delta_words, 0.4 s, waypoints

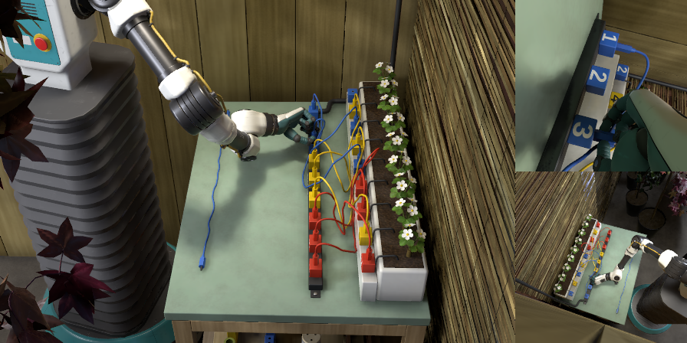R 128 1183 1518, 85 43 -31, 39 -11 91, 0, tips 13 36 105, 18 58 108, 7 44 66, -10 43 58, -22 41 52. Base. Camera 1242, -2 65 76, 100 4 0

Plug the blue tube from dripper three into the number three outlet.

R left 24 up 18 away 9 tipaway 1 cw 1 tipleft 1 open 15t505490502i499509500m500500507r500497509l501497508 B500500500
